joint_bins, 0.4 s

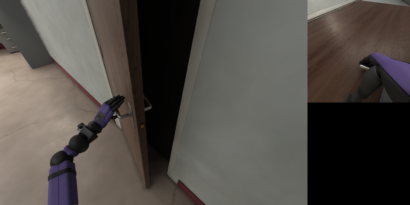R joints -70 34 72 58 3 -15, 470 527 988, 89 14 -43, 42 8 90, 93, tips 15 -10 122, 21 103 119, 4 105 123, -11 108 119, -28 102 98. Torso joints 175. Base. Head 44 43. Camera 259 58 1464, 52 51 -68, 70 -71 0

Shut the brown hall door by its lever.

150 120 134 104 108 96 255 128 128 128 128 128 128 128 128 128 127 127 129 128 128 128 128 128 128 128 128 128
